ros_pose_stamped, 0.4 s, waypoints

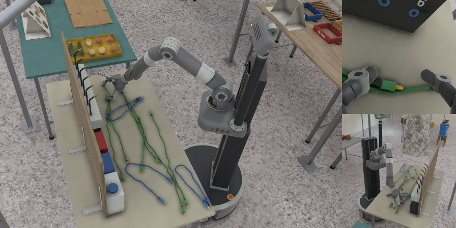R 800 -100 840, 70 9 -71, 47 -80 37, 70, tips 0 -48 175, 30 124 157, 0 46 177, -30 124 157. Base. Camera 231 1498 2454, 5 -68 -73, -98 -17 9
pose: {position: {x: 0.7997, y: -0.0998, z: 0.8395}, orientation: {x: 0.871, y: 0.305, z: 0.375, w: 0.080}}
gripper: {position: 0.0703}
thumb: {thumb_x: 0.0000, thumb_y: -0.0475, thumb_z: 0.1747}
index: {index_x: 0.0303, index_y: 0.1245, index_z: 0.1566}
middle: {middle_x: 0.0000, middle_y: 0.0461, middle_z: 0.1769}
ring: {ring_x: -0.0303, ring_y: 0.1243, ring_z: 0.1570}
base: {forward: 0.0000, left: 0.0000, turn_left: 0.000}

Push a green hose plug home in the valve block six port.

pose: {position: {x: 0.7925, y: -0.1051, z: 0.8815}, orientation: {x: 0.872, y: 0.309, z: 0.371, w: 0.083}}
gripper: {position: 0.0719}
thumb: {thumb_x: 0.0000, thumb_y: -0.0485, thumb_z: 0.1752}
index: {index_x: 0.0303, index_y: 0.1241, index_z: 0.1575}
middle: {middle_x: 0.0000, middle_y: 0.0460, middle_z: 0.1770}
ring: {ring_x: -0.0303, ring_y: 0.1253, ring_z: 0.1571}
